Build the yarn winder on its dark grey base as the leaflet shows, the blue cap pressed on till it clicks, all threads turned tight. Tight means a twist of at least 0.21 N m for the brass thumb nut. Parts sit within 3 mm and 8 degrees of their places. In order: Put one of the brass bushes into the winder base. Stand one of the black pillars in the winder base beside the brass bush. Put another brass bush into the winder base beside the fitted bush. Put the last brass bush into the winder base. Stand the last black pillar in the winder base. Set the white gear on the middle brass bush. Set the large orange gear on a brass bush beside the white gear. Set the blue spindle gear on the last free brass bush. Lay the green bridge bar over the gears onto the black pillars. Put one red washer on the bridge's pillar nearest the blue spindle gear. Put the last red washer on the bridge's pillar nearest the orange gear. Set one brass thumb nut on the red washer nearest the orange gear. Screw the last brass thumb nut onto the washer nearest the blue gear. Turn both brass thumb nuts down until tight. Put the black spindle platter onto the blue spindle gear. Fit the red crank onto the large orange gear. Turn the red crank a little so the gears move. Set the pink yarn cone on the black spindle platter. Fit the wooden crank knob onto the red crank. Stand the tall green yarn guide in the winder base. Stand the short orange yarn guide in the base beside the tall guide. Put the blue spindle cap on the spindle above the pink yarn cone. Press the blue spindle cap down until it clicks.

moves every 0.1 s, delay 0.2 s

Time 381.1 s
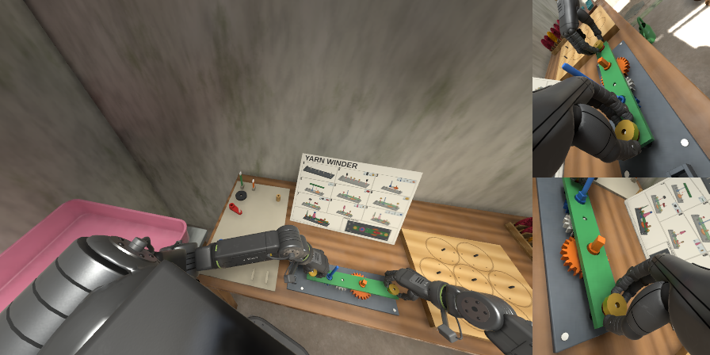C546 R599660284500600500447500585021t513522604i520556605m505555605r492534553l482533548e617585198 L538660296500600500401500513022t512481605i520449605m505445605r492466555l482467549e442623291

R498499501499514500500m500484493r500500498 L501499500500514500500l501500498
R498499501500520500500r500500498l500500498 L501499500500520500500r500500498
R498499501500522500500 L501499500500523500500t502471489i497512495m500513494r500500498l500500498
R498499501501523500500t506533486i498485495r500500498l500500498 L501499499500524500500t501468487i497513494m500513494r500500498l500500498
